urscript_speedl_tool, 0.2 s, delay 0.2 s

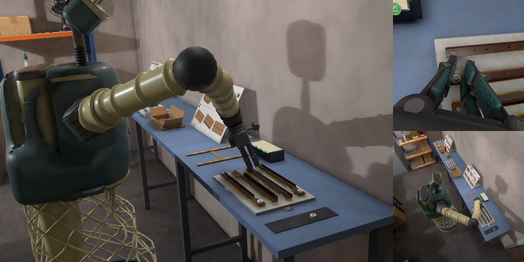R 182 569 1434, 35 94 0, -1 0 -100, 17. Base. Camera 619, -2 28 96, 100 7 0

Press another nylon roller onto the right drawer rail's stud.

speedl(in_tool([0.004, 0.000, -0.009, 0.00, 0.00, 0.00]), a=5)
rq_move(188)
set_base([0.000, 0.000, 0.00])
